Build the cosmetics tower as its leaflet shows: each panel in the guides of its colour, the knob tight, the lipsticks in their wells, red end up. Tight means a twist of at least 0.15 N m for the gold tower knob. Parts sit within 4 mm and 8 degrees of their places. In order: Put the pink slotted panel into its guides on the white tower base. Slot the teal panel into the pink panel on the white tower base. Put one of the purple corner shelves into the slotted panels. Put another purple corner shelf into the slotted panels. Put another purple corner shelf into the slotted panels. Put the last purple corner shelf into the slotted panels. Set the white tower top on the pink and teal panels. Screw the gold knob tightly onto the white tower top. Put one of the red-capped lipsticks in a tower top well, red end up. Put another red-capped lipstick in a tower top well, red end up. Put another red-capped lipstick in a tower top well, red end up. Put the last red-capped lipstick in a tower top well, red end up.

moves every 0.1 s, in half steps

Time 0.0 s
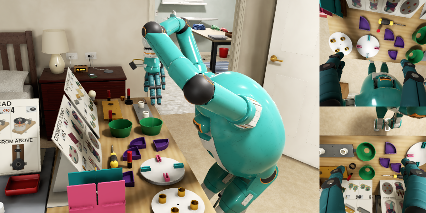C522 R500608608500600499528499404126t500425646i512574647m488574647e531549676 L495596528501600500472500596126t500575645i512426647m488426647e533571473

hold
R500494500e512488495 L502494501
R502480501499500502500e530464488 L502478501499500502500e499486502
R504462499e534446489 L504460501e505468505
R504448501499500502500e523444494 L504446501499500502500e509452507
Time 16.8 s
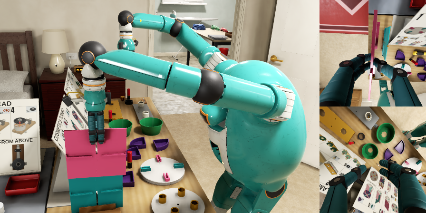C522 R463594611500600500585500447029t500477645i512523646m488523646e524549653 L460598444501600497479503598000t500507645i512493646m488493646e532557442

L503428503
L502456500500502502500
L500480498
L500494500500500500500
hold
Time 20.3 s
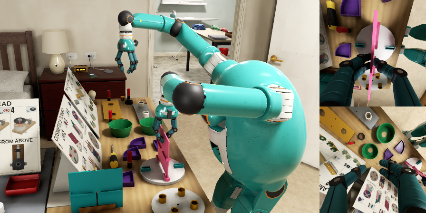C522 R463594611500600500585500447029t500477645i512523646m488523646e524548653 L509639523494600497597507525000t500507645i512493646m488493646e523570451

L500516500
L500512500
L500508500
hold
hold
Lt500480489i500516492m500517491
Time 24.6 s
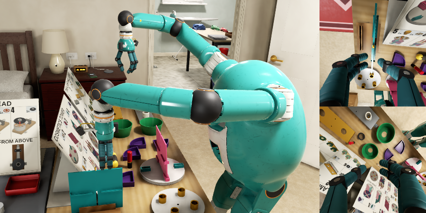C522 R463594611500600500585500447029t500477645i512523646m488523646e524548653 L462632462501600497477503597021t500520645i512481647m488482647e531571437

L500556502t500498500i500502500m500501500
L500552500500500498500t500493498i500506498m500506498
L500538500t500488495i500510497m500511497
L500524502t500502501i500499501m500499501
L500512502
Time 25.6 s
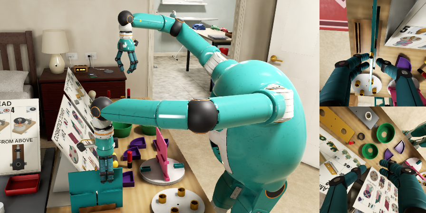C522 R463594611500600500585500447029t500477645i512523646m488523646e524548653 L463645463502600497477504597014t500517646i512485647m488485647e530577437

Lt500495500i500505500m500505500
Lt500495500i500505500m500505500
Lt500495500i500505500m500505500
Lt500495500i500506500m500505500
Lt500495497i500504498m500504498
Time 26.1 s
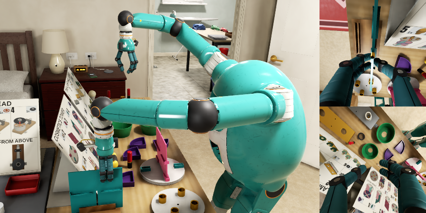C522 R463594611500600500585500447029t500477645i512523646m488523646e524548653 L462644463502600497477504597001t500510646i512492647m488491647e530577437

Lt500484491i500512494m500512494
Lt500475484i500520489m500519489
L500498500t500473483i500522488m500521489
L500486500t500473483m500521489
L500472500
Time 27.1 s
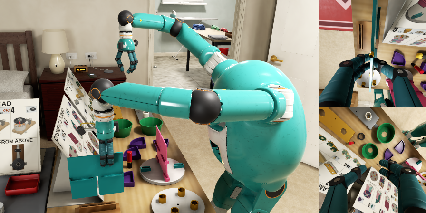C522 R463594611500600500585500447029t500477645i512523646m488523646e524548653 L463629463502600497477503597000t500508645i512493646m488493646e532569437

L507416506500500502500
L505434505
L503458505502500502500
L502480502
L500492500500500500500
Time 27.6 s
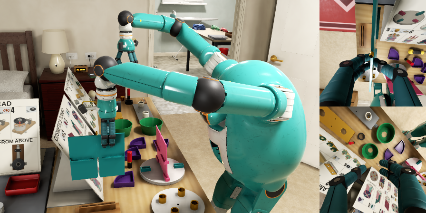C522 R463594611500600500585500447029t500477645i512523646m488523646e524548653 L464614465500600497477503597000t500508645i512493646m488493646e533562438

hold
hold
L512494511
L525488526500500502500
L544478549e517474489
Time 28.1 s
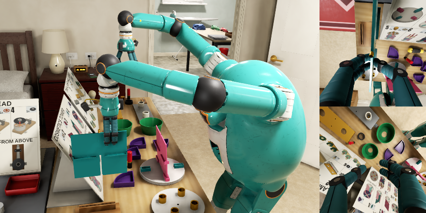C522 R463594611500600500585500447029t500477645i512523646m488523646e524548653 L467612467500600497477503597000t500508645i512493646m488493646e534561437

L562472569497502503500
L574466582
L577464587500500502500
L579464587500500502500
L577462587497502503500
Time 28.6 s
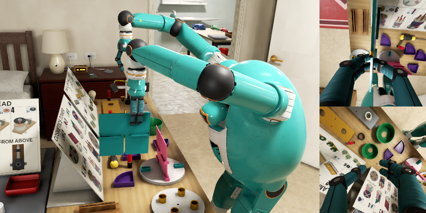C522 R463594611500600500585500447029t500477645i512523646m488523646e524548653 L485604489497600495477504597000t500508645i512493646m488493646e538553437

L579462587e502458529
L579464587500500502500
L579464587500500502500
L577464587500502502500
L572468582498502502500i500522487
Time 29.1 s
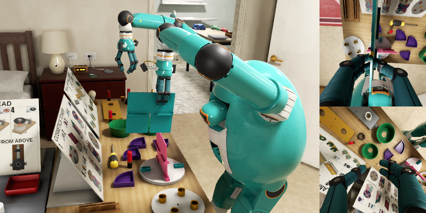C522 R463594611500600500585500447029t500477645i512523646m488523646e524548653 L506594513493600493478505598000t500508645i512493646m488493646e537542447

L564476572498500502500
L546502551500500502500
L526528528e496494520
L508538510
L502532502
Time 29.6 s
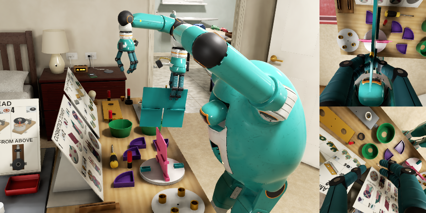C522 R463594611500600500585500447029t500477645i512523646m488523646e524548653 L517596525492599492479506597000t500508645i512493646m488493646e535538456

L500520500
hold
hold
hold
L496500499500500498500
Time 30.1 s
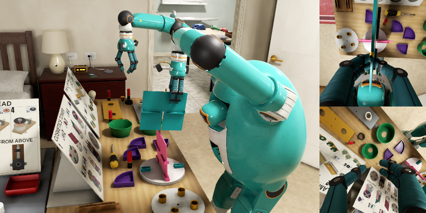C522 R463594611500600500585500447029t500477645i512523646m488523646e524548653 L517599525492599492479506598000t500508645i512493646m488493646e534539456

L494502499499498496500
L490506498500496492500
L486508497500496490500
L488508497500498492500
L494508499499498496500
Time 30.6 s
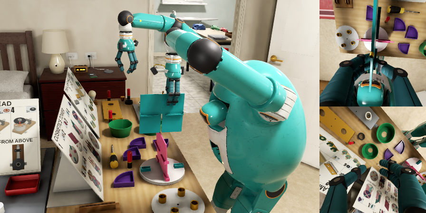C522 R463594611500600500585500447029t500477645i512523646m488523646e524548653 L514600524500600492477508597000t500508645i512493646m488493646e532542456

L498512500
L502516500
L502520500
L502522500
L502534500
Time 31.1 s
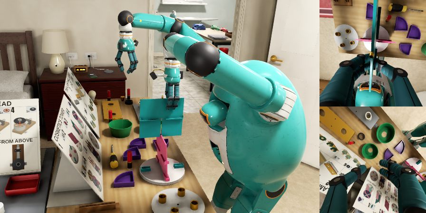C522 R463594611500600500585500447029t500477645i512523646m488523646e524548653 L514605524500600492476508597000t500508645i512493646m488493646e531544456

L504546501
L504556501
L504558501500500500500
L504548501
L504536501
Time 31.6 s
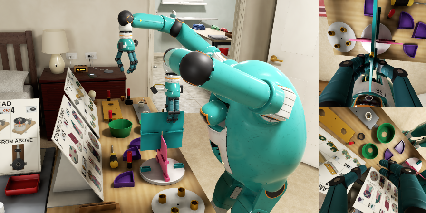C522 R463594611500600500585500447029t500477645i512523646m488523646e524548653 L515619525501600492476508597000t500508645i512493646m488493646e528551456

L504528501
L502526500
L504532501e495510503
L504542501e493514505
L506550501e488522506
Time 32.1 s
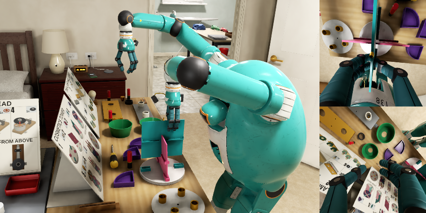C522 R463594611500600500585500447029t500477645i512523646m488523646e524548653 L516629525500600492476508597000t500508645i512493646m488493646e526554457

L506554499e487528505
L504542501e491522504
L502530500
L500524500
L500522500
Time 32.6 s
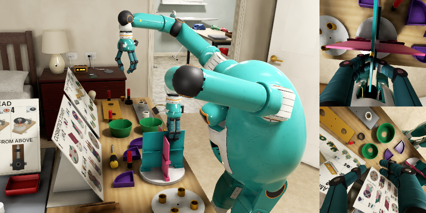C522 R463594611500600500585500447029t500477645i512523646m488523646e524548653 L517639525500600492476508597000t500508645i512493646m488493646e523560458

L500514500
L500508500
hold
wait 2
L500502500t500487493i500512494m500511495
Lt500501500i500501500m500501500
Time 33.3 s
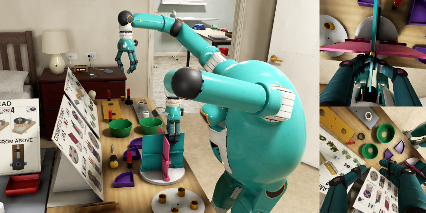C522 R463594611500600500585500447029t500477645i512523646m488523646e524548653 L517642525500600492476508597000t500508645i512493646m488493646e523562459

Lt500502500i500499500m500499500
Lt500502500i500497500m500497500
Lt500503500i500496500m500496500
Lt500508500i500491500m500491500
Lt500508500
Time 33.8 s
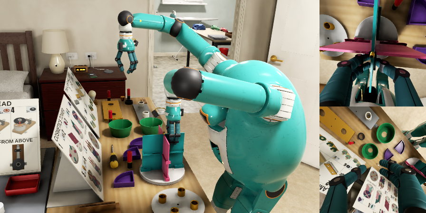C522 R463594611500600500585500447029t500477645i512523646m488523646e524548653 L517642525500600492476508597008t500513645i512488646m488488646e523562459

hold
hold
hold
L500492500
L500478500
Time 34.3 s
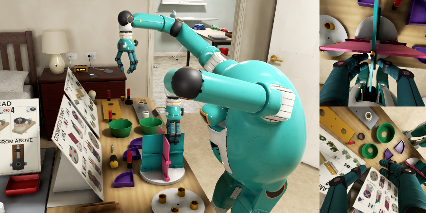C522 R463594611500600500585500447029t500477645i512523646m488523646e524548653 L517641525500600492476508597020t500519645i512482647m488482646e523561458

L500454498
L500430498
L501422504500498498500t500501500i500499500m500499500
L500432510500496498500
L498466526500488500500
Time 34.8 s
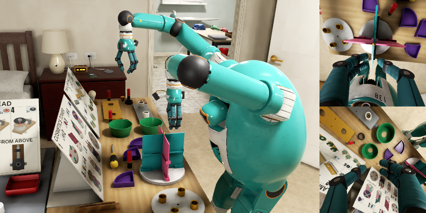C522 R463594611500600500585500447029t500477645i512523646m488523646e524548653 L517624526501600492474508596021t500520645i512482647m488481646e526553457

L497512551502476502500i500499500e487494548
L496550571503468503500e476514570
L494572581503462503500e472530580
L495578587503460503500
L497580587505460503500
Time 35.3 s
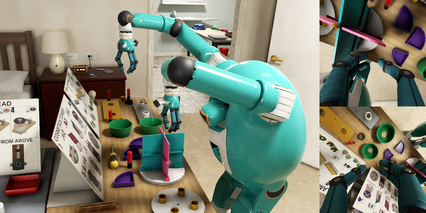C522 R463594611500600500585500447029t500477645i512523646m488523646e524549653 L516640547501600494444505583022t500520645i512481647m488481646e520558476

L495580587505460503500
L495580587506460501500
L495578585506460501500
L496576581506462501500
L495562567504468501500
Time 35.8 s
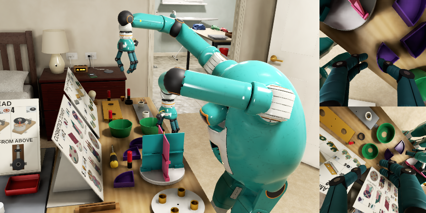C522 R463594611500600500585500447029t500477645i512523646m488523646e524549653 L515661570501600499418502557022t500520645i512481647m488481646e518573500

L496542544503478503500
L499522524503488503500
L500508510
hold
hold
hold
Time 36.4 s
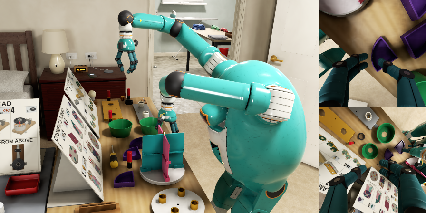C522 R463594611500600500585500447029t500477645i512523646m488523646e524549653 L514665575500600500414500550022t500520645i512481647m488481646e519577506

L500508498t500499500i500502500m500501500
L500518500t500492497i500507498m500507498
L502532500500500498500t500498499i500503499m500502499
L502542500t500490497i500508498m500508498
L502536500t500501501i500501500m500500501
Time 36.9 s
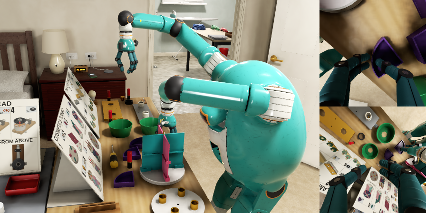C522 R463594611500600500585500447029t500477645i512523646m488523646e524549653 L514673575501600500414501551009t500513643i512487645m488487645e519582507

L500522500t500495499i500505499m500505499
L500512500500500500500t500506503i500495502m500496502
Lm500496501
Lt500505502
Lt500499501i500504500m500504500
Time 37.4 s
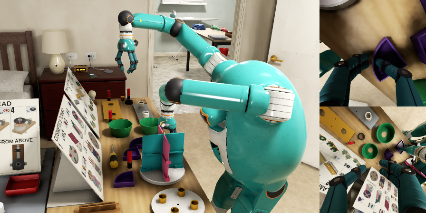C522 R463594611500600500585500447029t500477645i512523646m488523646e524549653 L515674575501600500414501551014t500515645i512484647m488484646e519584507

Lt500497501m500505500
Li500506500
Lt500496501i500505500m500505500
Lt500496500i500505500m500505500
Lt500496500i500505500m500505500
